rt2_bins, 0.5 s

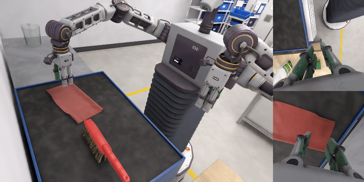R 731 -201 1026, 1 -1 -100, 19 -98 1, 55. L 396 328 1166, 1 0 -100, -98 -19 -1, 23. Camera 912 521 1512, -55 -60 -58, -80 58 16

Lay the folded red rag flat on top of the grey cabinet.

0 133 127 90 130 129 130 129 128 128 128 128 128 128 200
